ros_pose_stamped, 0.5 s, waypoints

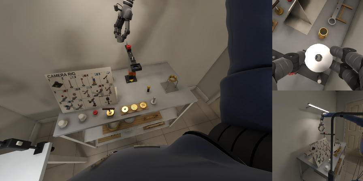R 850 -67 385, -17 38 -91, 92 40 -1, 42, tips 0 -33 176, 15 32 178, -15 32 178. Base. Camera 132 -22 659, 60 -13 -79, -22 -98 0
pose: {position: {x: 0.8501, y: -0.0673, z: 0.3852}, orientation: {x: -0.538, y: -0.815, z: -0.116, w: 0.181}}
gripper: {position: 0.0423}
thumb: {thumb_x: 0.0000, thumb_y: -0.0327, thumb_z: 0.1761}
index: {index_x: 0.0152, index_y: 0.0320, index_z: 0.1778}
middle: {middle_x: -0.0152, middle_y: 0.0323, middle_z: 0.1781}
base: {forward: 0.0000, left: 0.0000, turn_left: 0.000}

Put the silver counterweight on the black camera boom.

pose: {position: {x: 0.8528, y: -0.0712, z: 0.3887}, orientation: {x: -0.545, y: -0.811, z: -0.116, w: 0.180}}
gripper: {position: 0.0275}
thumb: {thumb_x: 0.0000, thumb_y: -0.0060, thumb_z: 0.1663}
index: {index_x: 0.0152, index_y: 0.0102, index_z: 0.1715}
middle: {middle_x: -0.0152, middle_y: 0.0106, middle_z: 0.1719}
base: {forward: 0.0000, left: -0.0001, turn_left: 0.000}
